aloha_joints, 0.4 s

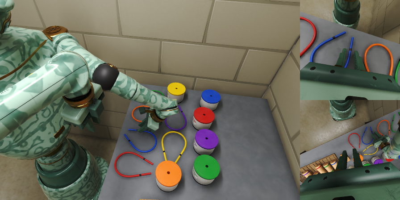R joints 125 23 -95 100 -92 105 -139, 406 -42 357, -3 10 -99, -3 99 10, 18. L joints 96 -24 135 66 25 103 135, 437 203 34, -57 -16 -81, -27 96 1, 23. Torso joints 365. Camera 677 -288 805, -25 64 -73, 93 37 0
[1.683, -0.419, 2.364, 1.150, 0.429, 1.791, 2.357, 0.21, 2.189, 0.397, -1.664, 1.739, -1.607, 1.827, -2.421, 0.17, 0.365]

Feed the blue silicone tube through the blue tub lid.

[1.658, -0.412, 2.358, 1.127, 0.441, 1.782, 2.367, 0.21, 2.189, 0.397, -1.664, 1.739, -1.607, 1.827, -2.421, 0.17, 0.365]
